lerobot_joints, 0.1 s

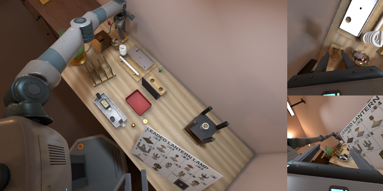R joints -15 17 3 121 -73 76 -15, 366 -83 1034, 13 99 4, 51 -3 -86, 128. L joints 44 61 -45 25 -101 73 -70, 455 848 851, 0 0 -100, -44 -90 0, 50. Torso joints 852. Base. Camera 382 -32 1927, 10 33 -94, 98 -22 3
{"right_j1.pos": -14.7, "right_j2.pos": 16.9, "right_j3.pos": 3.1, "right_j4.pos": 120.8, "right_j5.pos": -73.4, "right_j6.pos": 76.0, "right_j7.pos": -15.3, "right_grip.pos": 100, "left_j1.pos": 43.6, "left_j2.pos": 61.2, "left_j3.pos": -44.7, "left_j4.pos": 24.5, "left_j5.pos": -101.1, "left_j6.pos": 72.6, "left_j7.pos": -69.7, "left_grip.pos": 39, "t1.pos": 851.6, "forward.pos": 0.0, "left.pos": 0.0, "turn_left.pos": 0.0}

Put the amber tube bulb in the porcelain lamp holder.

{"right_j1.pos": -14.7, "right_j2.pos": 16.9, "right_j3.pos": 3.1, "right_j4.pos": 120.8, "right_j5.pos": -73.4, "right_j6.pos": 76.0, "right_j7.pos": -15.3, "right_grip.pos": 100, "left_j1.pos": 43.6, "left_j2.pos": 61.2, "left_j3.pos": -44.7, "left_j4.pos": 24.5, "left_j5.pos": -101.1, "left_j6.pos": 72.7, "left_j7.pos": -69.7, "left_grip.pos": 23, "t1.pos": 851.6, "forward.pos": 0.0, "left.pos": 0.0, "turn_left.pos": 0.0}
